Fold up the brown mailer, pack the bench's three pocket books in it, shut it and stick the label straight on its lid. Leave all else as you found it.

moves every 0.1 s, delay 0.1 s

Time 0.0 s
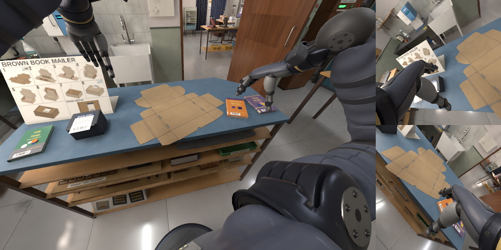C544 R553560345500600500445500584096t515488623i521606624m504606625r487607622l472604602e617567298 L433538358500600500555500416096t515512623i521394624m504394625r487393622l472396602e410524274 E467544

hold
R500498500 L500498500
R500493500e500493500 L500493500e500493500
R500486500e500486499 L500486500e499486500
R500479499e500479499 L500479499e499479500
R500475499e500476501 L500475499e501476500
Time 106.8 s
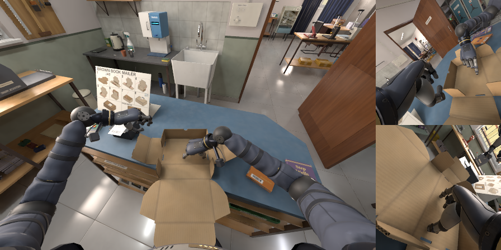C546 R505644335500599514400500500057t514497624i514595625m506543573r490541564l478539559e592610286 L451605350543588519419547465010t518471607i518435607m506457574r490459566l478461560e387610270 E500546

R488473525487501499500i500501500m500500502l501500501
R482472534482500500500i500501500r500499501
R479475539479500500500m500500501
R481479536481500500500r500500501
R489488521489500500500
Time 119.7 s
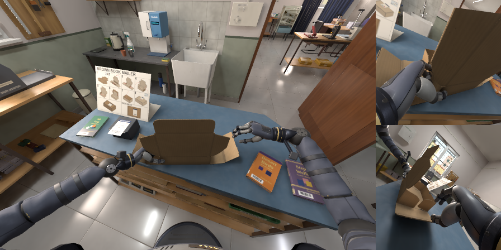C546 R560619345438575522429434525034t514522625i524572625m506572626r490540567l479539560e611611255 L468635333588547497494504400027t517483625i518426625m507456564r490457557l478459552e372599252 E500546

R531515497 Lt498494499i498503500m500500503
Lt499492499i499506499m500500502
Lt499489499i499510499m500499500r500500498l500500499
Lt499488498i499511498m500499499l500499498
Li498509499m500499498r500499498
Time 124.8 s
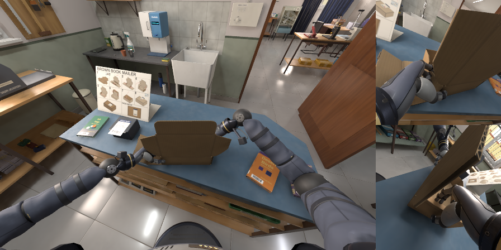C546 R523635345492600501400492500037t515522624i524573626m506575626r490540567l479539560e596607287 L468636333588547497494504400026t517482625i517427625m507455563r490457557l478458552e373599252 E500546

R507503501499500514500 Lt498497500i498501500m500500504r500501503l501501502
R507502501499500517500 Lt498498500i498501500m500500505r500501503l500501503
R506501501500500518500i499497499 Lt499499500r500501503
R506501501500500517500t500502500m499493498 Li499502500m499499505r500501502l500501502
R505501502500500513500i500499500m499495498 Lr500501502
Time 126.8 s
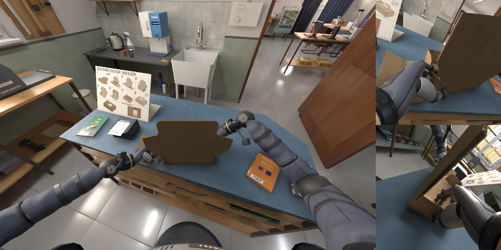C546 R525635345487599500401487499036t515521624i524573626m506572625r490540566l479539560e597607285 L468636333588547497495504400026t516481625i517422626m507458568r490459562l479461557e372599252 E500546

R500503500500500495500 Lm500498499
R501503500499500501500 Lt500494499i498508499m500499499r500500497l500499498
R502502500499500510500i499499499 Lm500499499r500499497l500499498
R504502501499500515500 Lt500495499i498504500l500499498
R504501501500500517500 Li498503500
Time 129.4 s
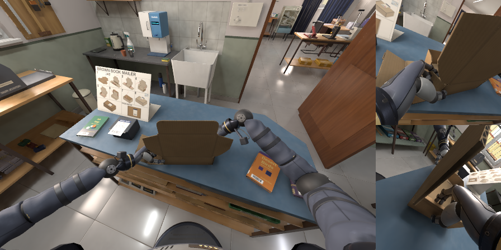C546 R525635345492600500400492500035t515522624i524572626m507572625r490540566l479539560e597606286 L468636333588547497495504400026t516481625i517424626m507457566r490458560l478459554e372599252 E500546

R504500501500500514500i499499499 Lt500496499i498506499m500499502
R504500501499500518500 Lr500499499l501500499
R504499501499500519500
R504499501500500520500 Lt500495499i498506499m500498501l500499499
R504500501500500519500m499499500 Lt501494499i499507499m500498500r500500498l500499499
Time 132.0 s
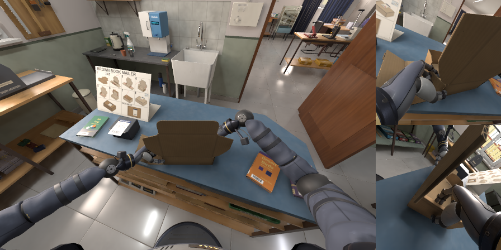C546 R525635345486599500401486500035t515522624i523572625m507572625r490540566l479539560e598607285 L468636333588547497495504400025t517481625i517427625m507456564r490457557l478458552e372599252 E500546

R505499501500500522500 Lt499497500i498501500m500500504r500501503l501502503
R504499501500500522500m500499500 Li498502500m500500505r500501503
R504499501500500519500e498510489 Lt500494499i499506499m499499503
Lt500494499i499507499m499499501r500499499l500499499
R499501502499500499500i501499500 Lm500498500
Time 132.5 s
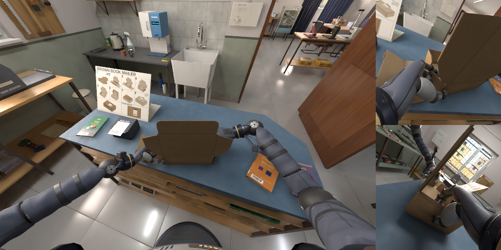C546 R526633345448586500414448499036t515521624i523572625m506572625r490540566l479539560e598613276 L467636333588547497495504400025t516481624i517425625m507458566r490459561l479460555e372599252 E500546

R496503501499500487500 Lm500498500r500499498
R495504501500500478500 Ll500500499
R495505501500500474500t500502500 Lm500499500
R497504501500500478500
R498503500500500488500
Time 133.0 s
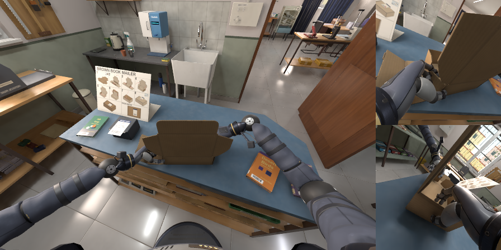C546 R525635345473596500404473500035t515521624i524572625m506572625r490540566l479539560e599608282 L468636333588547497495504400025t516481624i517425625m507456565r490458559l478459553e372599252 E500546

Rm501500500 Lt499496500i498504500m500500501
R501502501t500499500i499499501 Lm500500502
Lt500496500r500500501l501500501
Ri499499500 Lt500497499i499503499m499499502
Lt500498499m499499503r500501502l501501502
Li498502500m500499504r500501502
Rm499500500 Lt500497500i498504500
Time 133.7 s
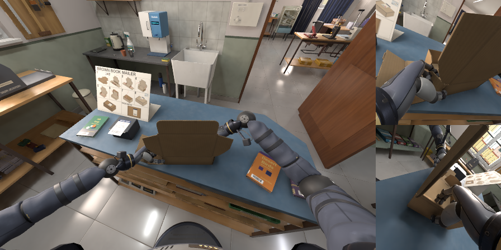C546 R525635345483599500401483499035t515521624i524572626m507572625r490540566l479539560e599606284 L468636333588547497495504400026t516481624i517425625m506457566r490459560l479460555e372599252 E500546

Lt500492499i499509499m500499502
Ri500499499r499500500 Lt500489499i499514498m500498500r500499498l500499498
Lt500489498m500499499
Lt500491499i499509499m500499498r500499497l500499498
Lt500494499i499505499r500499497l500499498
Lt500495500i499503500m499499500
Lt499496499i498501500m499499501r499500500l500500501
Rr501500500 Lt499497499i498500500m499500503r500501502
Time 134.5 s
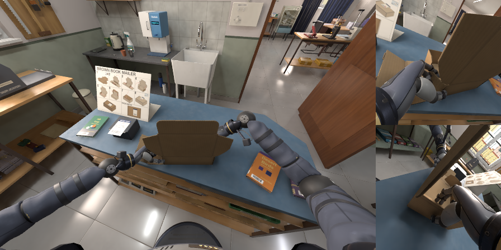C546 R525635345483599500401483499036t515521624i524572625m506572625r489540566l478539560e599606284 L468636333588547497495504400026t517482625i517426625m507456564r490457557l478459552e372599252 E500546

Ri500498500 Lt499498500m500500504r500501503l501501503
Lm500500505r500501503
Lt500495499i499506499m500499503
Rm501499500 Lt500494499i499507499m500498501r500500499l500500499
Lm500498500r500499498
Rr500499501 Lt500494499m500498499r500499498l500499498
Lr500499498
Lt500495500
Li498504500
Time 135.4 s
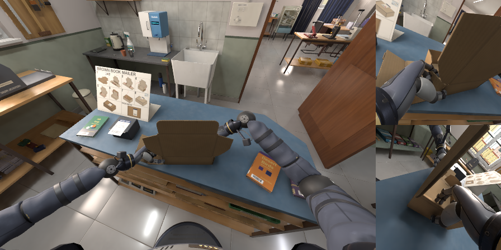C546 R525635345483599500401483499035t515521624i524572625m507572625r490540566l479539560e599606284 L468636333588547497495504400025t516481624i517426625m507456564r490458558l478459553e372599252 E500546

Rm499499500 Lt500496500
Rr499500500 Lt500497499i498502500m499500502r500501501l500501501
Lt500498500m499500503r500501502l500501502
Li498502500m499500504r500501503
Ri499498501 Li498503500m500500504l501500502
Lt499497499i498504499m500499503
Rr500501500
Rm500500499
Ri500498499 Lt500494499i499508499m500498501r500500499l500500499
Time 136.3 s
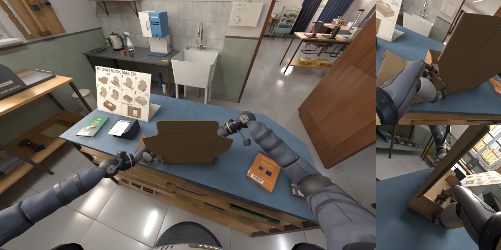C546 R525635345483599500401483499035t515521624i523572626m506572625r490540566l478539560e599606284 L468636333588547497495504400025t516481624i517424625m507458567r490459561l479460555e372599252 E500546

Rr501500500 Lt500490499i499511499m500498499r500499497l500500498
Ri500499499 Lt500489499i499512499
Rm500500501 Lt500490499i499509499m499499499r500499497l500499498
Lt500493499i499506499m499499499l500499498
Lt500495499i499503500
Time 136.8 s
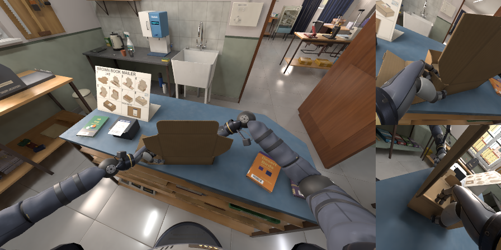C546 R525635345483599500401483499036t515521624i523572625m506572625r491541566l479539560e599606284 L468636333588547497495503400025t516481625i517427625m507456564r490458557l478459552e372599252 E500546

Lt499496499i498502500m500499501r499500500l500500501
Ri500498499 Lt499497499i498501500m500500503r499501502l500501502
Rr499499501 Li498501500m500500504r500501503l501501502
Rm501499500 Lm500500505r500501503l501501502
Lt500496500i499505499
Lt500493500i499509499m500499501r500499500
Lt500491499i499511498m500498499r500499498l500499498
Ri500499501 Lt500492499i499509499r500499497
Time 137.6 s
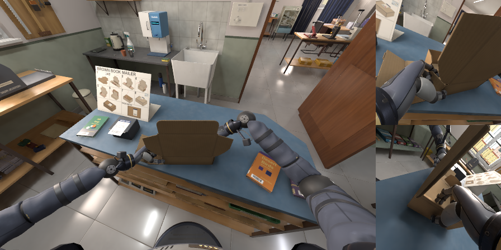C546 R525635345483599500401483499035t515521624i524572625m507572626r490540566l478539560e599606284 L468636333588547497495504400025t516481625i517425625m507457566r490458560l479460555e372599252 E500546

Lt500494499i499506499m499499499l500499498
Rm499499500 Lt500496499i498503500
Rr501500500 Lt500497499i498501500m500499501
Lm500500503r500500502l501501501
Lm500500504r500501503l501501502
Ri501499499m500499499 Lt500496500i499504500
Lt500493499i499507499m500499501r499500500
Rr500501500 Lt500492499i499509499m500498499r500499498l500499498
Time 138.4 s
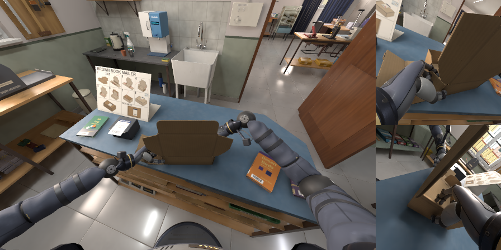C546 R525635345483599500401483499035t515521624i524572625m506572625r491540566l479539560e599606284 L468636333588547497495504400025t516481624i517424625m507457566r490459560l479460554e372599252 E500546

Ri500499500 Lr500499497
Rr499500501 Lt500494499i499506499m500499499
Ri499499500 Lt500495499i499504499
Li498503500m499499501
Lm499500502r500500501l500500501
hold
Lt499496500m500500502
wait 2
Ri500498500
Rm500499500 Lm500499502r500500501l501501501
hold
Lt500497500i499504500
Rr501500500 Lm499499503r500501501
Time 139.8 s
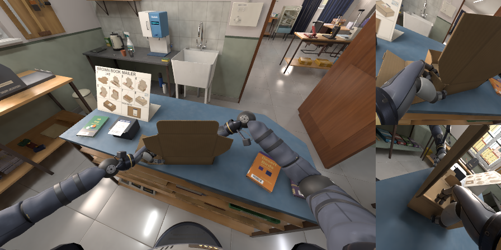C546 R525635345483599500401483499035t515521624i524572625m506572625r490540566l478539560e599606284 L468636333588547497495504400026t516481625i517424626m507457565r490459560l479460554e372599252 E500546

Rm501499500 Li499503499l500500501
Li498504499
Lm500499503r500500501
Lt499496499i498506499
Rm499500500 Lt500495499i499507499m500499501r500499499l500500499
Ri499499500r499499501 Lm500498500r500499498
Lt500494499i499507499m500498499r500499497l500499498
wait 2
Lt500495499i499504500
Ri500499500 Li498504500
Li498503500
Rm500499501r500501500 Lt500496500m500500502r500500501
hold
Ri501499500m500499500 Li499505500
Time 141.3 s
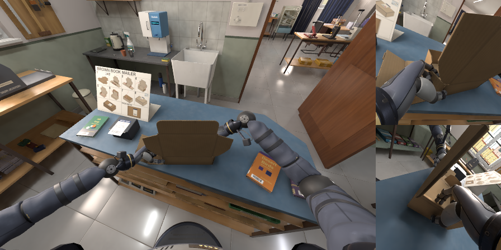C546 R525635345483599500401483499035t515521624i523572626m506572626r490540566l478539560e599606284 L468636333588547497495504400025t516481624i517425625m507457565r490458559l478459553e372599252 E500546

hold
Rr501500500
Lt500496499i499504499m499499502r500501501l501501501
Lt499497499
Li498503500m500499503l501501502
Ri499499500 Lt499495500i498505500m500499503l500500501
Rr499499500 Lt500491499i499510499m500499501r499500499l500499499
Rm500499499 Lt500490499i499512498m500498499r499499498
Lt500492499i499509499m500499499r500499497l500499498
Lt500494499i499506499m500499499l500499498
Lt500495499i498503500m499499500l500500499
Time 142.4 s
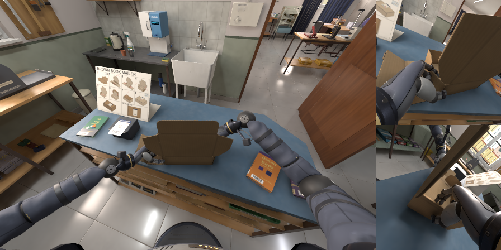C546 R525635345483599500401483499035t515521624i523572626m506572625r490540566l478539560e599606284 L468636333588547497495504400025t516481625i517427625m507456564r490458558l478459553e372599252 E500546

Ri500499499 Lt500496500i498502500m499499502r500500501l501501501
Lt500497500i498501500m500500503r500501503l501501502
Rm501500500 Lt499498500i498501500m500500504r500501503l501501503
Lm500500505r500501503l500501503
hold
Lt500497499i499505499
Ri500499500 Lt500495499i499508499m499498502l500500499
Rm499499500r501500501 Lt500493499i499509499m499498500r500499498l500499498
Lt500491499i499511499m500498499r500500497l501499498
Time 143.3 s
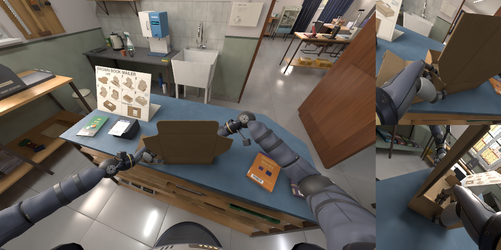C546 R525635345483599500401483499036t515521624i524572625m507572625r490540566l478539560e599606284 L468636333588547497495504400025t516481624i517424625m506458566r490459561l478460555e372599252 E500546

Ri500499501 Lm500499499r500500497l501499498
Lt500492499i499509499m500499499r500499497l500499498
Lt500494499i498505499
Ri500498500r499500500 Lt500494499i498504499m500498500
Lt500495499i498503499m500499501r499500500
Lt500496500i498502500m500500502r499500502l501501501
Ri500499499 Lt500497500m499500503l501501502
Li499502500m499500504r500501503
Ll500500502
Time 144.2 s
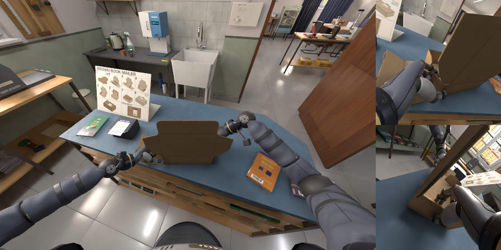C546 R525635345483599500401483499035t515521624i524572625m506572625r490540566l479539560e599606284 L468636333588547497495504400026t516481625i517425625m507457565r490458559l479460554e372599252 E500546

hold
Rm500499501 Lt500496499i498505499
Lt500495499i498507499m500498501r500500499l501500500
Lt500494499i498507499m500498500r500499498l501500499
Lt500492499i499508499m500498499l500499498
Rm500500499 Lm500499499r500499497
Lt500493499m500499499l500499498
Lt500494499i498505500
Rr501500501 Lt500495499i498503500m500499501
Lt500496500i498502500m500500502r500500501l501501501
Lt500496500m500500503r500500502l501501502
Lr500501502
Lt500497500m499500503r500501502l500501502
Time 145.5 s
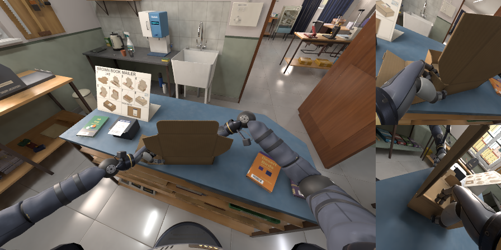C546 R525635345483599500401483499036t515521624i524572625m506572625r491540566l479539560e599606284 L468636333588547497495504400026t516481625i517425625m507457565r490459559l479460554e372599252 E500546

Rr499500501 Li499503500m499500504
Ri500498500 Lr500500502
Li498503500l501500501
Li498504499
Rm501499500 Lt500496499i498506499
Lm500498501r500500499l500500499
Lt500495499i499507499r500500498
Rm500499500 Lt500492499i499509499m500498500r500500497l500499498
Rr500499500 Lt500491499i499510499m500499499l500499498
Rm499499500r500499500 Lm500499499r500499497l500499498
Rr501500500 Lt500493499i498507499m500499499l500499498
Rr500501500 Lt500494499i498504500
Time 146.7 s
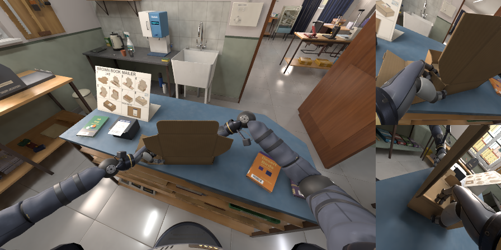C546 R525635345483599500401483499035t515521624i524572625m507572625r490540566l479539560e599606284 L468636333588547497495504400025t516481625i517427625m507457564r490458557l478459553e372599252 E500546

Lt500496499i498502500m500499501r500500501l501500500
Ri499499500 Lt500497499i499501500m500500503r500500502l501501502
Rr500499500 Lt500498500m499500504r500501503l501501503
Lt500496500i499503500m499500504r500501503
Lt500493499i499507499r500500501
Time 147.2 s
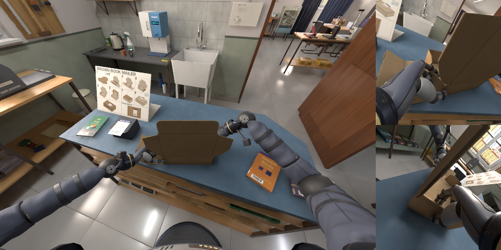C546 R525635345483599500401483499035t515521624i523572625m506572625r490540566l479539560e599606284 L468636333588547497495504400026t516482624i517424625m507457565r490459560l479459554e372599252 E500546

Lt500491499i499510499m500498500r499499498l500500499
Ri500499500 Lt500492499m500498499l500500498
Rt500502500i498500500m498500500 Lt500493499i499508499m500499499r500499497
Rt501516500i498501500m498501500 Lt500494499i498505499m500499499l500499498
Ri499493501m498492502 Lt500495499i498504499m500499500r500500499l500499499
Rt501517500m497492502 Lt500496500i498502500m500499502r500500501l500500501
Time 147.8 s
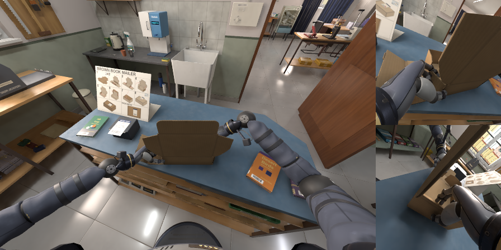C546 R525635345484599500401484499033t515525626i522573626m504573626r490540566l479539560e599606284 L468636333588547497495504400025t516481624i517426625m507456564r490457557l478459552e372599252 E500546

Rt501522496i501493500 Lm500500503r500501502
Rt501528493i501497500m498492501 Lr500501502l501501502
Rt501530491m500491500r500500501 Lt500497500m500500503r500501502
Rt500530491
Rt500530490 Li498503500m499499503r500500501l500500501
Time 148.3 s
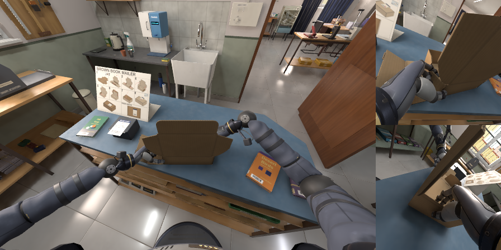C546 R526635345484599500401484499022t515531627i523569627m501568630r490540566l479539560e599606284 L467636333588547497495504400026t516481625i517424625m507457565r490459560l479460554e372599252 E500546

Lm499499503r500500501
Lt500497499l500500501
Lt501496499i499506499
Lt501495499i499508499m500498502
Lt500491498i499512498m500498500r500499498l500500498
R496502500500500499500 L502505499t500488498i499513498m500498499
R498502500500500498500 L503505499t501489498i499511498m500499499r500499497l501499498
R499502501499500497500 L505505499t501491499i499508499m500499499r500499497l501499498
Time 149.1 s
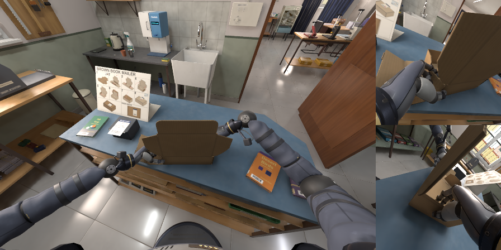C546 R526635345485599501401485500021t514533626i523569627m501569631r490540566l479539560e599606284 L467636333588547497495504400024t516481624i517426625m507457565r490458559l478460554e372599252 E500546

R500502501499500496500 L506505499t501492499i499506500m500499499l500499498
R501502501499500495500 L507505498t501492499i498504500
R502502500499500496500 L507505498t501493499
R502501500499500502500 L506505499t501494500i498503500m499500501r499500501l500500501
R502500500499500511500t498505498 L505505499498499499500m499500502
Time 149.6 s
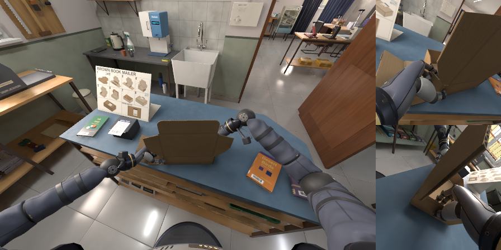C546 R528635345492600500400492500019t513535626i523569627m501570631r490540566l479539560e600604285 L469636333588547497495504400026t516482624i517426625m507456563r490457557l478459551e373600252 E500546

R503500500499500516500t498507496 L505505499m499500503r500501502l501501502
R503500500500500517500t497506497 L504505498t501494499i498503499
R503500500500500518500t498510496m501492498 Lt501495499m500499503r500501502l501501502
R503499501499500518500t500516495i500497500 Lm500499503
R502499501500500512500t502523493i500496500 Lt501493499i499506499
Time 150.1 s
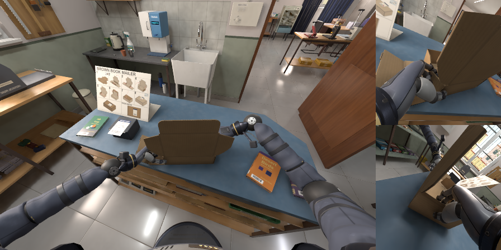C546 R528635345467594500406467499021t511531625i523567627m501567631r490540566l479539560e600609279 L470636333588547498495504400027t516482624i517424625m507457565r490458559l479460554e373601252 E500546

R500500501500500505500t505529491i500495500 Lt501489499i499511499m500499501r500500499l500499499
Rt501507499 Lt501488498i499512498m500498499r500499498l500499498
Rt502510498 Li499510499r500499497
R496501500500500495500t504513497 Lt502490498i499507499m499499499l500499498
R495502500500500487500t506520494 Lt502492499i499504500r500499498
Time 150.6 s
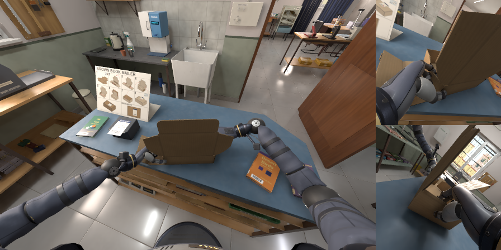C546 R528634345457590500410457500019t510534625i523567628m501568631r490540567l479539560e600611277 L470636333588547498495504400025t516482624i517428624m507456564r490458558l478459553e373601252 E500546

R495502500500500482500t507523493 L501505499t501493499i498503500r500500499
R494502499500500481500t507525492 Lm500500501r500500501l501501501
R495502499500500487500t507526491 Lt501494500i498503500m500500502
R496502499500499494500 Lr500500502
Lm500500503r500501501l500500501
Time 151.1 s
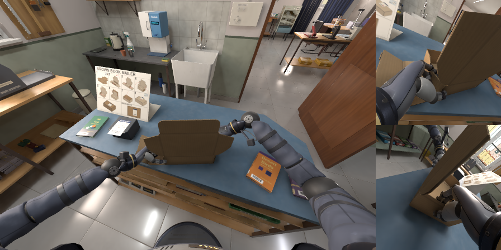C546 R528635346481598500402481500016t512535626i523566628m501566630r490540566l479539560e600606283 L470636333588547497495504400027t516482624i517426625m507456564r490458557l479459552e373601252 E500546

R497502499499500499500 Lt501495499i498503499r500501501l500500501
Lt501496499m500499503r500501501l500500502
Rt503507499i500491498m502492498 Lm499499503r500500502l501501502
R497502500499500499500t504521493i499482495m505481491r500501498l500500498 Lt502493499i499506499
R498502500499499497500t506536484i497476491m504476487r500500497l501500497 L502505499t502489499i499510499m500499501r500499499l500500499
R499502501499499496500t508546475i495476490m501475486 L503505499t502486498i500513498m500498499r500499497l500499498
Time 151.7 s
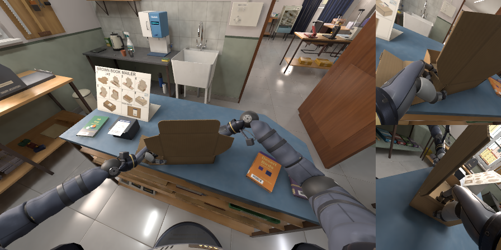C546 R528635346483599500401483500013t513533626i525562627m505562628r490540565l478539559e600605284 L470636333588547498495504400026t516482624i517425625m506457566r490458560l479460555e373601252 E500546

R499501501500499496500i495478491m499478489r500500497l501501497 L504505499498499500500i499512498m500499499
R499501501500499496500t507543477m497479489r500500497 L504505499t502489498i499508499m500499499r500499498l500499498
R499501501500499496500r500500497l500500498 L504505499t502491499i498504500m500499499r499499498
R499501501500499496500m503480490r500500497l500500498 L505505499t502493499i498502500
R499500500500499497500 L505505498498499499500t502494499i498501500m499500501r500501500
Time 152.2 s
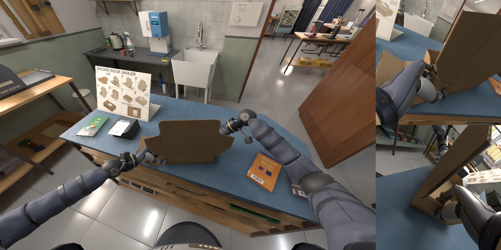C546 R528636346490599500401490498009t513536625i524560626m506560627r490540561l479540555e599604286 L470636333588547498496504400025t516482624i517428625m507456563r490457557l478459552e374602251 E500546

R500500499500499503500m495479489r500501497l500501498 L505505498t502495499i498500500m499500502r500501502l501501501
R501500499499499511500 Lt502494500i498501500m499500503r500501503l501501502
R502499500499500515500t506543477i496480492m494478489l500501498 Lt501491499i498506499
R502499500499500517500t507543477r499501499 Lt502488498i499511498m500500501r500500499l500499500
R502498500500500518500 Lt502487498m500499499r500499498l500499498
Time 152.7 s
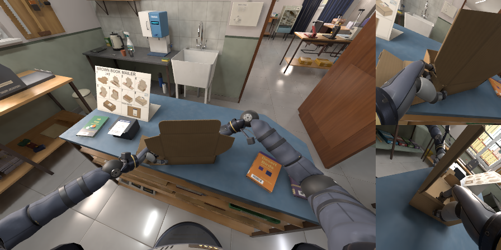C546 R529635346477597499403477498009t514536625i526560627m508560628r490541557l478541552e600607282 L471636333588547499497504400027t516482624i517425625m507456565r490458559l479459554e375603250 E500546

R502498500500500518500m498478488r500501499l500501499 Lt501488498r500499498
R501499500500499513500 Li498506500r500499498
Lt501489499i498505500m500499499l500500499
R497499500500499497500t509541477m501478488r500501499 Lt501490499i498504500
R495500500500500488500 Lt501492499i498504499
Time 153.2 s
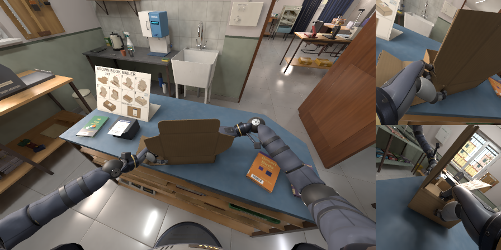C546 R529635346458591499409458498009t513538625i526561627m504561629r490542556l478542551e599610278 L471636333588547499497504400026t517482624i517427625m507455564r490457556l478458551e375603250 E500546

R495500499500500483500i494478491m503480490e503486513 Lt501493499i498502499m499500501r500500501l501500501
R495501500500500482500t510542477m506483492e502486514 Lt501495500i498501500m499501502r500501502l501501502
R497501500500500488500 Lt501494499i498502500m499501503r500501503
R498501500500500495500 Lt501492499i498505500
Rm502482491 Lt501490499i499509499m500499501r499500500
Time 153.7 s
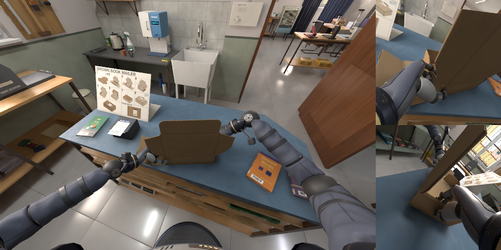C546 R529635347482598500402482498008t514537625i525560627m503560627r490543556l478542551e600605284 L471636333588547499497504400027t517483625i517424625m507456564r490458558l479459553e375603251 E500546

Lt501489498i499510498m500499499r500499498l500499499
Rt507539480i496482492m502483492 Lt501490499
R499502500t503519493i498492497m502493497 Li498506499m500499499r500499498l500499499
R500503500500499499500t500499500i500501500m500501500 Lt501491499i498504500
R501504500t500499500i499502500m499502500 Li498503500
R501505501499499499500t500498500i499502500m499502500 Lt501492499
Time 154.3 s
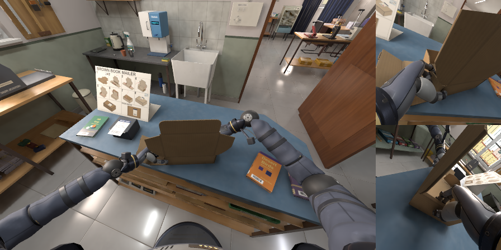C546 R529636347482598500402482497010t514535625i526561627m503561627r490543556l478542551e600605284 L471636333588547499497504400026t517482625i517427625m507455563r490457557l478458552e375603251 E500546

R502508501i499501500m500501500 Li498504500m499500501r500501501
R502511501 Lt501493499i498503500l501501501
R502515501 Lm500500502r500501501
R502519500499500499500t500500499m500499499 Lt501494499r500500501
R503520500i500499499r500499502 Lm500500502l500500501
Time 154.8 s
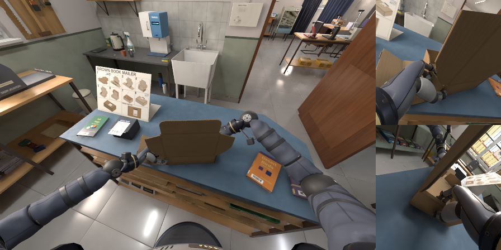C546 R529637348482598501402482496017t514532626i525564627m503564628r490543554l478542551e600605285 L472636333588547499497504400027t517482624i517424625m507455564r490458558l479459552e376604251 E500546

Li498507499
Rt500503499i499494498r500498505l500499502 Lt500493499i498508499m499500500
Rt501508498i498492498m504494497r500497512l501497509 Lr500500499l500500499
Rt501515496i498489497m503491496r500498510l501498506 Lm499499499
Rt502521492i498488496m502490495r500500506l501500501 Lr500499498l500499499
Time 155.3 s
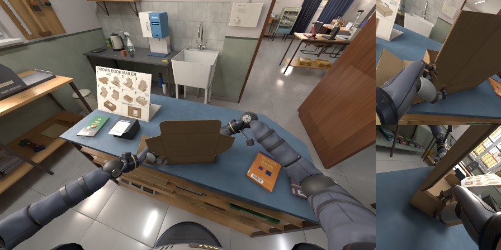C546 R529637348482598503402482495014t515532625i524561626m504562626r490542555l478540554e600605285 L472636333588547499497504400026t517481624i517425625m507456565r490458558l478459553e376604252 E500546

Rt502520493m500493497r499501501
Rt502518493r499501500
Rt502517494i498492498r500501500l500501498
R502516500495500497500t503528488i497487495m500490495
R501512500495500495500t505535483i496484493m499486493r500499500l500501498 Lt500494499i498506499r500501501
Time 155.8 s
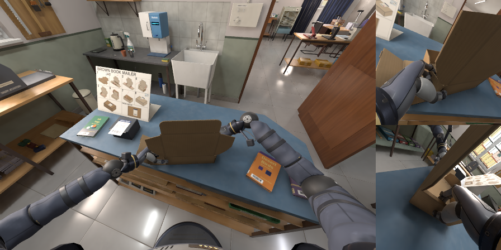C546 R529637348482598503402482495008t515535624i524558625m506558624r490543556l478541554e600606284 L472636333588547499497504400027t517482624i517425625m507455564r490457557l478458552e376604252 E500546

R501508500496500494500t505535482i497483493r500499500l500501498 Li498505499m500500501l501501501
R500504500497501495500t505536482i497483493m499486493
R500500500497501495500i498486494m500489494l500500498
R500496500497501495500 Lt500492499i498506499
R500495500498500501500 Lt501491499
